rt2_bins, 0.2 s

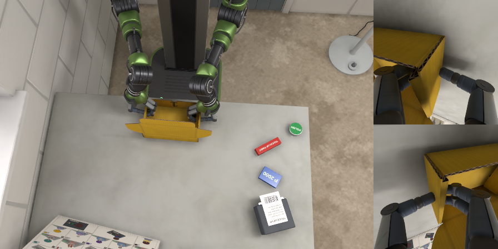R 490 -111 38, 33 32 -89, -5 95 32, 3, tips 0 -8 124, 12 11 129, -12 12 130. L 492 107 13, 24 -32 -92, 10 95 -30, 14, tips 0 14 126, 12 -18 129, -12 -17 128. Base. Camera 969 108 1435, -30 -3 -95, -8 100 -1

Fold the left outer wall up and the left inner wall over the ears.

0 128 128 128 128 128 128 255 128 128 128 128 128 128 128 128 128 128 128 128 128 128 129 255 128 127 128 128 129 128 128 130 129 128 128 128
